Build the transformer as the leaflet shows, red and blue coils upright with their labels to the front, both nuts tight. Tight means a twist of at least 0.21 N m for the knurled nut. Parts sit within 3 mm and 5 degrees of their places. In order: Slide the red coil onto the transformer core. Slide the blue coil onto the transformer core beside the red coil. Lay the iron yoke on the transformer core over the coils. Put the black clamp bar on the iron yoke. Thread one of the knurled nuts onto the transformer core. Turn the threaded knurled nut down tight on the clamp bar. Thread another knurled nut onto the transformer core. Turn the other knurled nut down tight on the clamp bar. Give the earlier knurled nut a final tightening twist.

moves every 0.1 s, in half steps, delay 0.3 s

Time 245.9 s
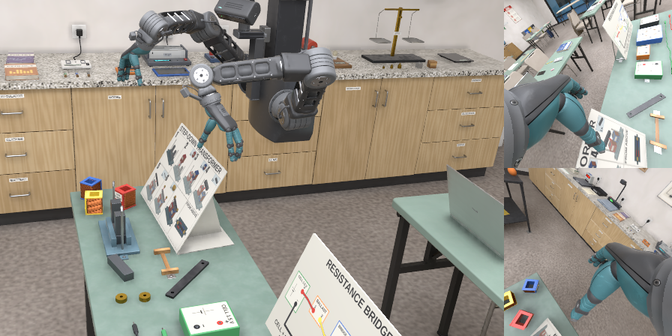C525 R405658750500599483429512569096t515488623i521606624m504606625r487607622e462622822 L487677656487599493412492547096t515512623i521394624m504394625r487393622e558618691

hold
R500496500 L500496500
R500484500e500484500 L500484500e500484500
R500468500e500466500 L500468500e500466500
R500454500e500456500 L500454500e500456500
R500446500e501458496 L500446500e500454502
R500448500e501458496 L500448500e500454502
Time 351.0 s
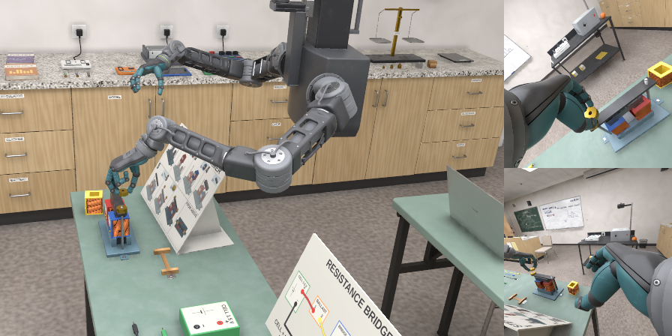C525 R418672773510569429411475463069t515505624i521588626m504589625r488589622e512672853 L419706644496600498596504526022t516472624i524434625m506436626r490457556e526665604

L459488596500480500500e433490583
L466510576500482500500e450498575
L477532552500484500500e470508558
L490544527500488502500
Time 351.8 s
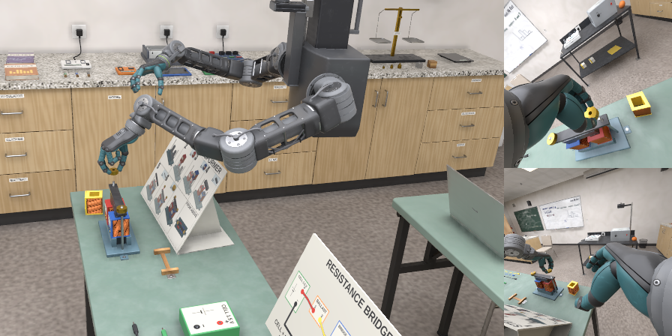C525 R418672773510569429411475463069t515505624i521588626m504589625r488589622e512673853 L405707675497600498587504549022t516472624i524434625m506436626r490457556e503666633

hold
L500502500
L498508500
L498516500
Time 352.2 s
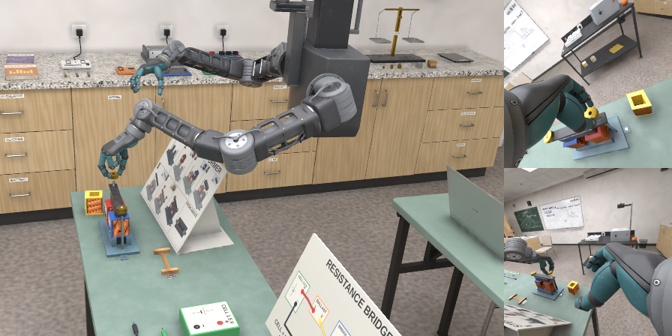C525 R418672773510569429411475463069t515505624i521588626m504589625r488589622e512673853 L405710675496600498586504551022t515472624i524434625m506436626r490457556e503668634

L500516500
L500514500
L500508500
L500506500
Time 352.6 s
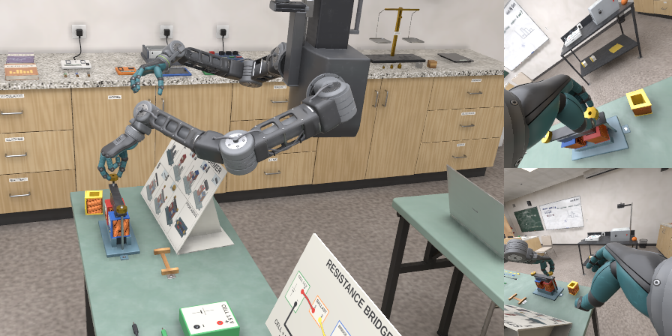C525 R418672773510569429411475463069t515505624i521588626m504589625r488589622e512673853 L405712675497600498586504551022t514472624i524435625m506436626r490457556e503668635

L500506500t502484495m500510496
L500506500
L500504500
hold
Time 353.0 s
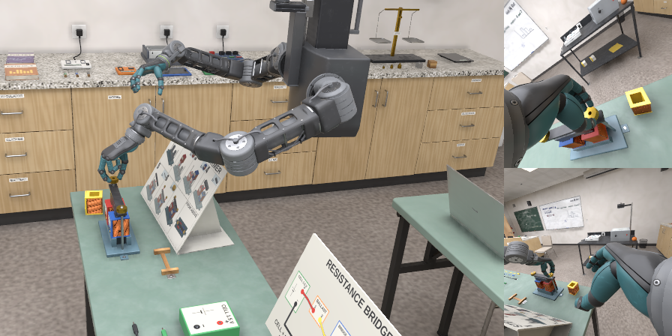C525 R418672773510569429411475463069t515505624i521588626m504589625r488589622e512673853 L405714675496600498586504551022t514472624i524435625m506436626r490457556e503669635

hold
hold
L500504500
L500508500
L500510500
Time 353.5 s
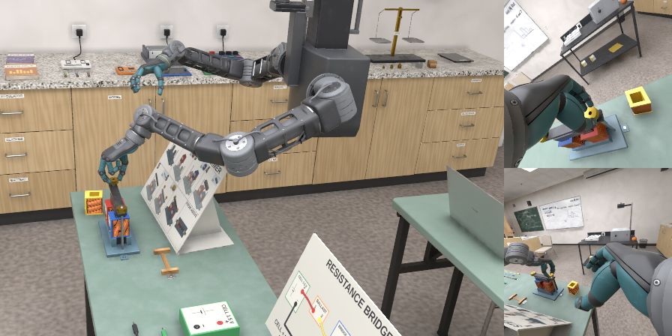C525 R418672773510569429411475463069t515505624i521588626m504589625r488589622e512673853 L405714675496600498586504551022t515472624i524435625m506436626r490457556e503670635

L500508500
hold
hold
L500502500t500487497i499506499m500507498
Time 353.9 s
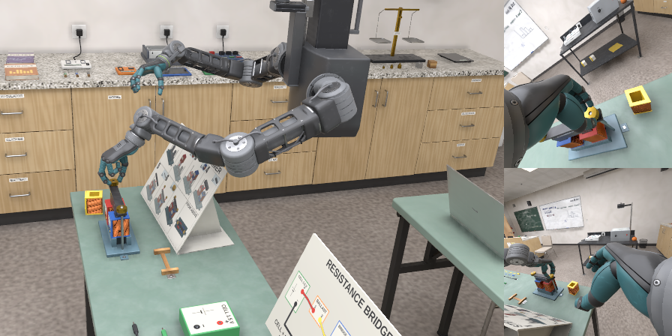C525 R418672773510569429411475463069t515505624i521588626m504589625r488589622e512673853 L405716675496600498586504551022t515472624i524435625m506436626r490457556e504670635

Lt500496499i500502499m500502499
Lt500501500i500499500m500499500
Lt500503500i500497500m500497500
Lt500505500i500495500m500495500
Lt500505500i500493500m500492500r500502504
Li500496500m500494500r500503506
Lt500501500i500499500m500497500r500502508
hold
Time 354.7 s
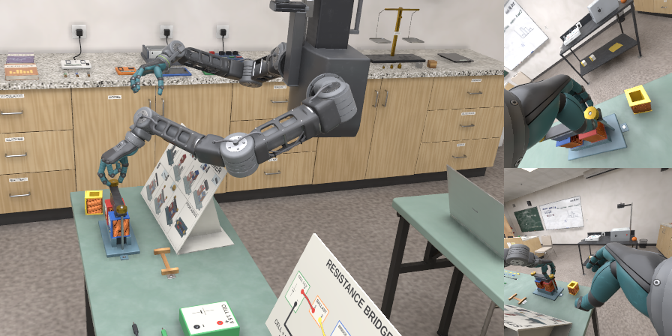C525 R418673773510569429411475463069t515505624i521588626m504589625r488589622e512673853 L405716675496600498586504551028t515475624i524432625m506433626r490457556e504670636

Lr500500504
Lm500501500
hold
Lr500500501
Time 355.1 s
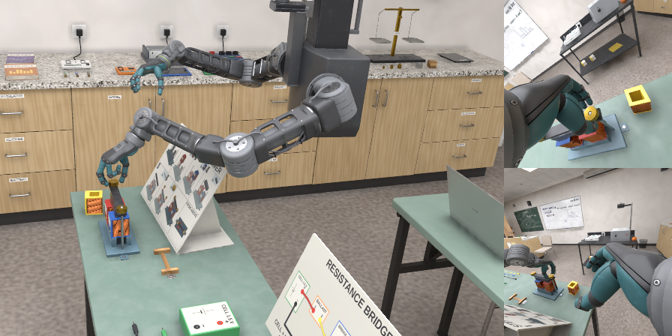C525 R418672773510569429411475463069t515505624i521588626m504589625r488589622e512673853 L405717675496600498586504551036t515479624i524428625m506427626r490460564e504670636

L499500502
L487498515
L475496526500502500500
L465496516
L463498492500498500500
L492500473
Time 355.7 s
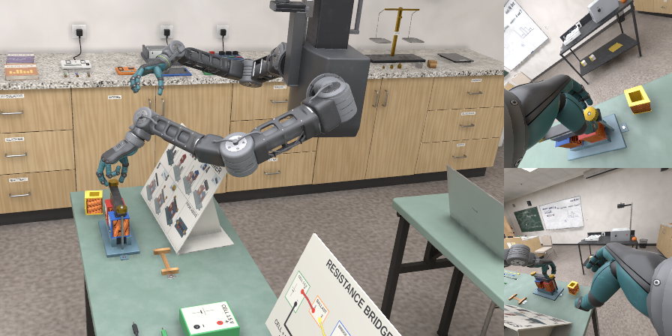C525 R418673773510569429411475463069t515505624i521588626m504589625r488589622e512673853 L404716676497600498586504551035t515478624i524428625m506428626r490460566e503670637

L523500466e517502459
L530502452
L528504444498498500500t492500500
L550504470t490495499
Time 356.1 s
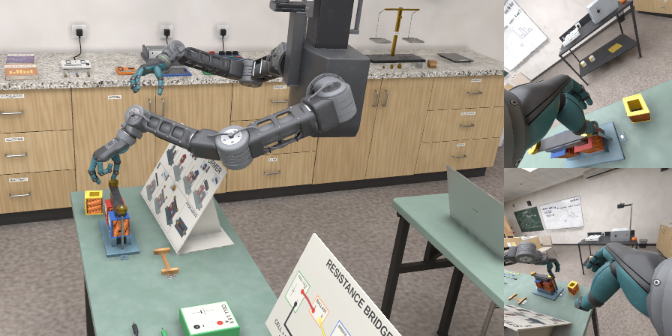C525 R417672773510569429411475463069t515505624i521588626m504589625r488589622e512673853 L399716676497600498586504551035t517479624i524428625m506428626r490460566e500668642

L570502508498498500500t491489499
L537502545t498496500
L486502553500498498500t501499500
L463498564e463488560
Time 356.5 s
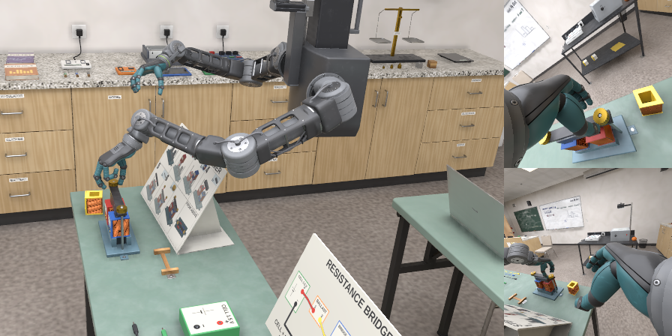C525 R417672773510569429411475463069t515505624i521588626m504589625r488589622e512673853 L406716669496600497585505552038t515481625i524428625m506428626r490460566e506670631

L467500571502500500500t502501500e466488559
L457504526i500506500e474484545
L444506472502500500500i500501500m500507498
L471498445500498500500
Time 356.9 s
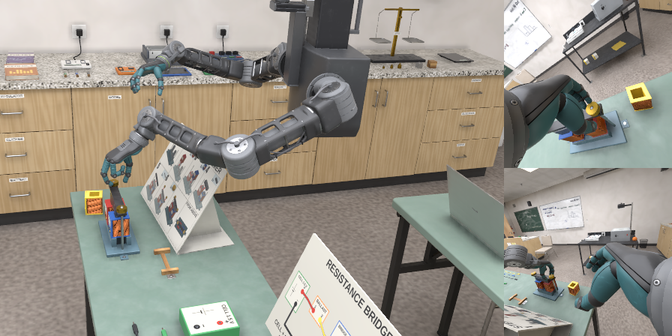C525 R417672772510569429411475463069t515505624i521588626m504589625r488589622e512673853 L407716677497600497584505554038t514478624i524424626m506425626r490460566e503671636

L513498452
L530502454m500499500
L529504448500498500500t492498499
L549502472t490494499
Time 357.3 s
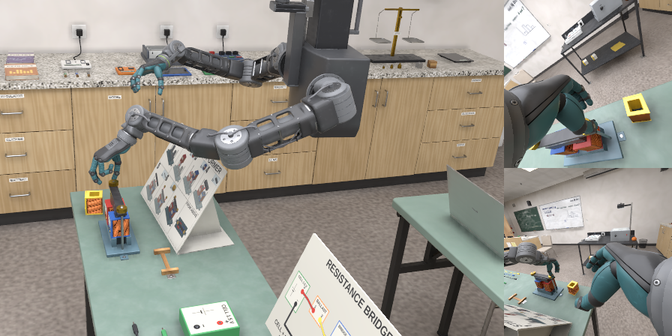C525 R417672773510569429411475463069t515505624i521588626m504589625r488589622e512673853 L399716676497600498584504554036t517479625i524429625m506429625r490460566e500668642

L567498513498498500500t492490498e528514463
L536502547t499497500e502504501
L486502553500498500500t502500500
L461500562
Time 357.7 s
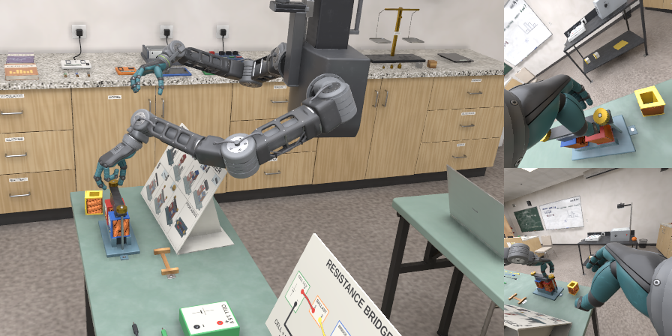C525 R417672773510569429411475463069t515505624i521588626m504589625r488589622e512673853 L406716669496600498583504555037t515480624i524428625m506428625r490460566e505671632

L465500570502500500500
L456504524i500506500m501503500
L446506469i500501500m501507499
L472500443500498500500m500503500
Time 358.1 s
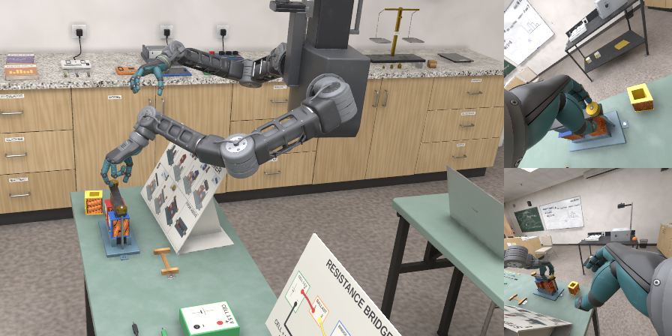C525 R417672772510569429411475463069t515505624i521588626m504589625r488589622e512673853 L407716677496600497582505557038t514478624i524424626m506426625r490460566e503671637

L514498454
L531502456500498500500t498499500m500499500
L531504450t492498500m500499500e523504449
L551502474e528508451
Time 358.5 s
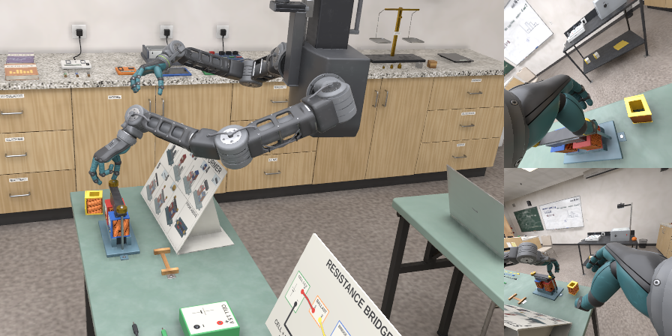C525 R417672773510569429411475463069t515505624i521588626m504589625r488589622e512673853 L399716676497600498582504557035t517479624i524429625m506429625r490460566e500668643

L567500513498498500500t492490499e526516463
L534502548500498500500t498496500e501510506
L484502553t501500500
L459498561
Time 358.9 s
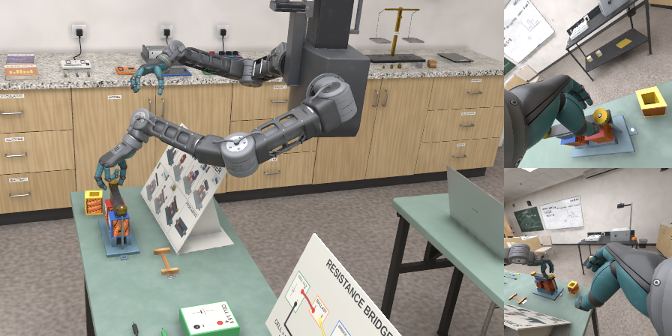C525 R417672773510569429411475463069t515505624i521588626m504589625r488589622e512673853 L406716669497600498581504558037t515481625i524429625m506428625r490460566e505670633

L462500568502500500500t502501500
L456504524i500505499
L448504469i500501500m501507499
L474498442500498500500
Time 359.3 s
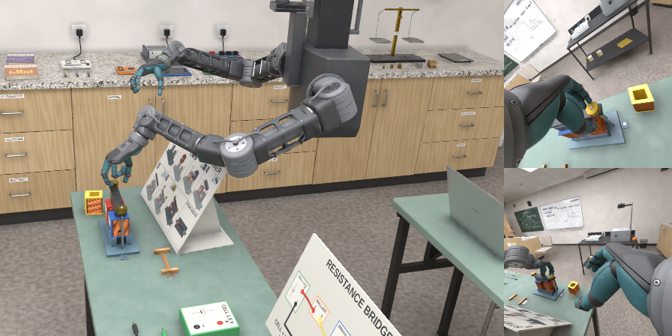C525 R417672772510569429411475463069t515505624i521588626m504589625r488589622e512673853 L407716677497600497580505559038t514478624i524424626m506425626r490460566e503671638

L514498454m500501500
L533502457e522506446
L534504451498498500500t492498500
L551502474
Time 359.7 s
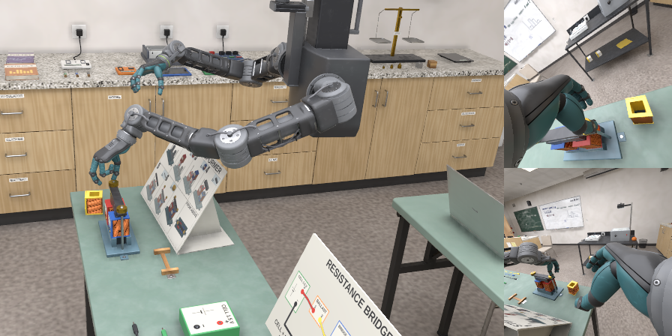C525 R417672773510569429411475463069t515505624i521588626m504589625r488589622e512673853 L399716675497600498580504560036t517479625i524428625m507428625r490460566e499668644

L568502517498498500500t491489499
L532502550500498500500t498496499
L482504554t501500500
L456500559
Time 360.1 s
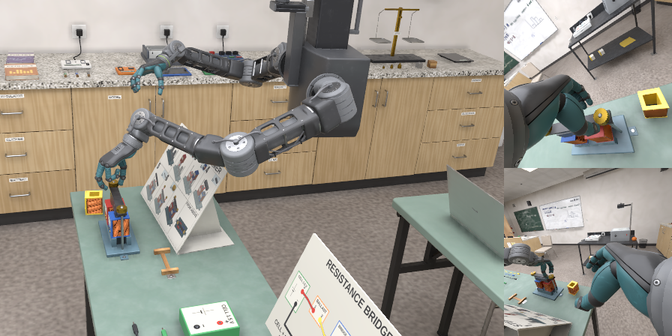C525 R417672773510569429411475463069t515505624i521588626m504589625r488589622e512673853 L407716669497600497579504561037t515481625i524428625m506429625r490460566e504670634

L460500567502500500500
L454502523i500505499
L447504467t501500500i500501500m500507498e482474521
L476500442
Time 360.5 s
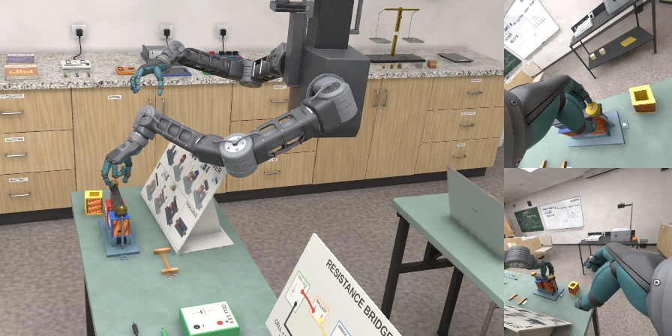C525 R417672772510569429411475463069t515505624i521588626m504589625r488589622e512673853 L407717677497600497578505563038t514478624i524424626m506426626r490460566e502671640

L518498455500498500500
L536502459m500499500
L532504452498498500500t492498500
L530502468t490495499
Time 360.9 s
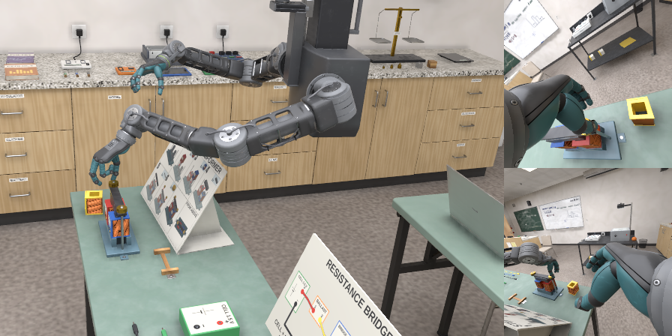C525 R417672773510569429411475463069t515505624i521588626m504589625r488589622e512673853 L399717675497600498578504563036t517479625i524428625m506429625r490460566e499668645

L528500504498498500500t491489498
L507502537t498496499
L485506542t501500500
L481502523
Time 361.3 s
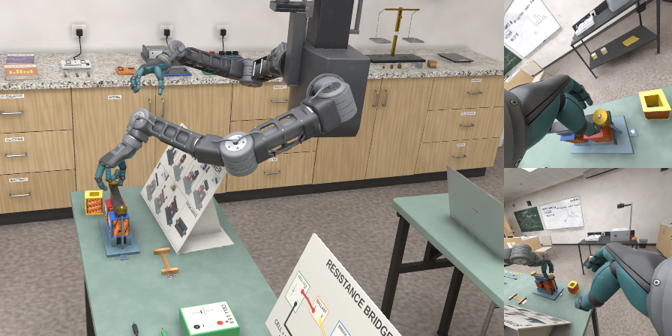C525 R418673773510569429411475463069t515505624i521588626m504589625r488589622e512673853 L405717668496600497577505564038t515481625i524428626m506428625r490460566e504670636

hold
hold
L502500501t501500500
L499500504
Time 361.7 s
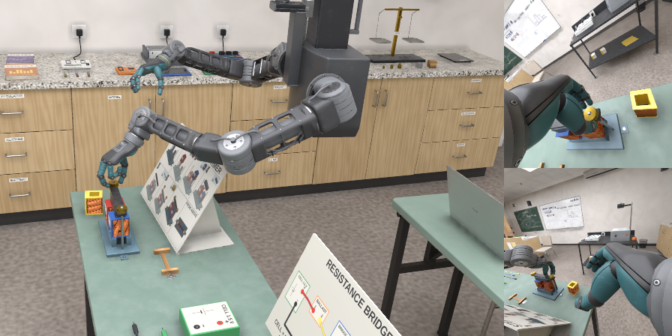C525 R417672773510569429411475463069t515505624i521588626m504589625r488589622e512673853 L405717675497600497577504564034t514478624i524428626m506428625r490460566e502671641

L487498513
L476496520
L465496508
L466498485
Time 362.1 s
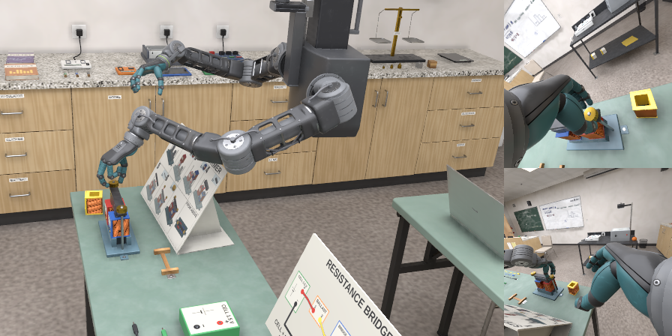C525 R418672773510569429411475463069t515505624i521588626m504589625r488589622e512673853 L405717675497600497577504564035t515478624i524428626m506428625r490460566e502671641

L496500472
L530500470e518506453
L538502458
L536504451t492500500
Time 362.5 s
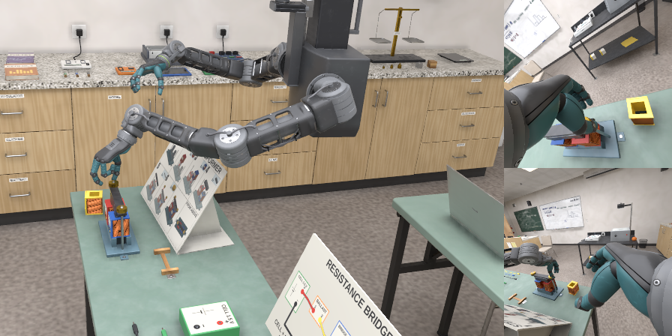C525 R417672773510569429411475463069t515505624i521588626m504589625r488589622e512673853 L398717676497600497577504564035t515478624i524428626m506428625r490460566e499668647

L554504477
L568502517t490490499
L530502549t498496500
L479502550t501499500
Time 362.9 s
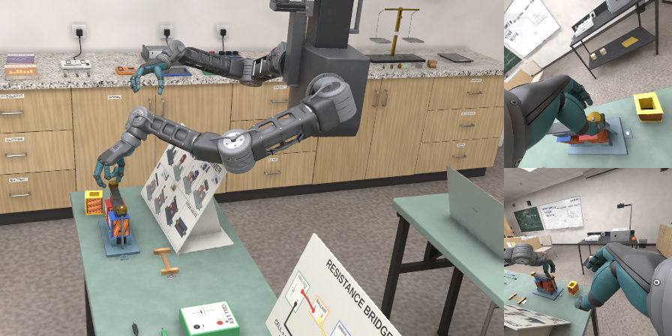C525 R418672774510569429411475463069t515505624i521588626m504589625r488589622e512673853 L404717671496600498577504564043t521486625i524428626m506428625r490460566e502670638

L456500557
L460500565t502501500e466484565
L456502521i501506499e475476541
L449504465i500501500m501508500
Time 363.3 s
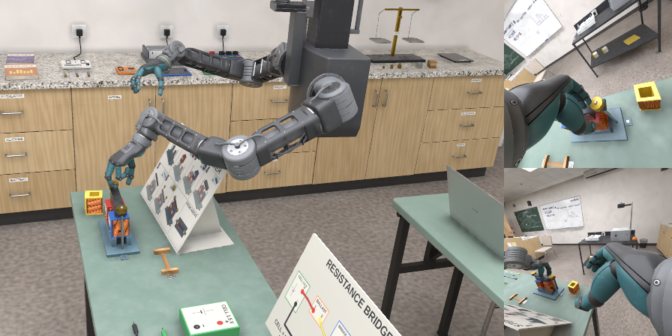C525 R418673772510569429411475463069t515505624i521588626m504589625r488589622e512673853 L410717674497600496576505565036t513477624i522424626m506428625r490460566e504672637

L476500440m500503500
L518498455m500501500
L536502459
L536504453t492498500m500499500
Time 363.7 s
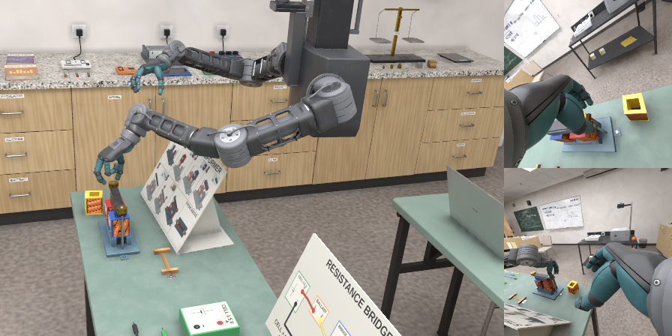C525 R418673773510569429411475463069t515505624i521588626m504589625r488589622e512673853 L400717678497600497577504564035t515478624i524429625m506428625r490460566e498668647

L552502478t490494499
L566500520t492490498
L530502550t499497499
L479502552t501500500
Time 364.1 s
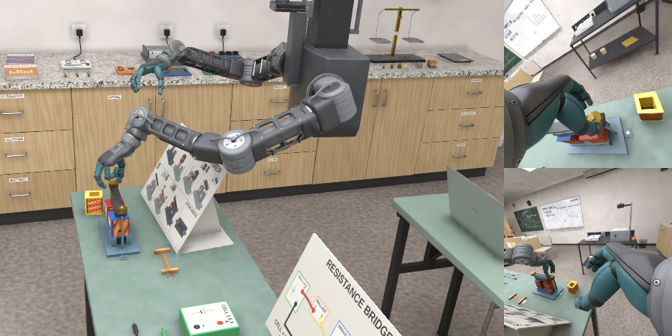C525 R418672774510569429411475463069t515505624i521588626m504589625r488589622e512673853 L404717670497600498577504564043t519486625i524428626m506429625r490460566e502670638

L456498557t502501501e463482564
L460500565e467482563
L454502521i501506499e475480545
L449506467t501500500i500501499m501506499e484480520
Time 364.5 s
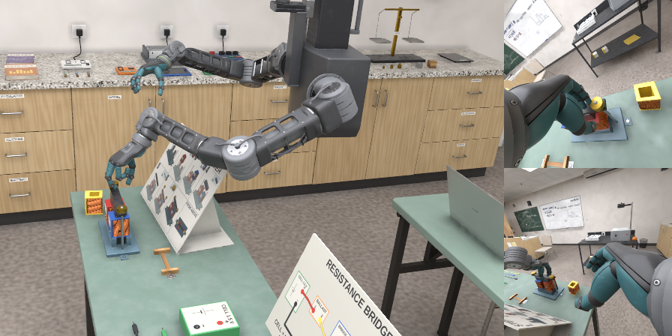C525 R418673772510569429411475463069t515505624i521588626m504589625r488589622e512673853 L410717674497600496576505565036t513477624i522424626m506428625r490460566e504672637

L476500442
L518498453i500499500m500501500
L536502459
L532504452t492497499
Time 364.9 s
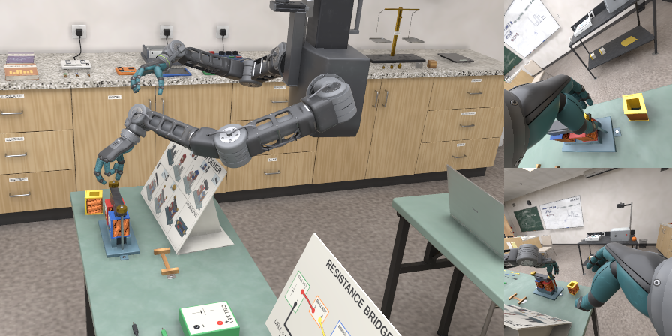C525 R418673774510569429411475463069t515505624i521588626m504589625r488589622e512673853 L400717678497600497577504564035t514478625i524429625m506428625r490460566e498668647

L532506468t490497499
L536510496t486494499
L517516527t487494499
L489508540t495498500
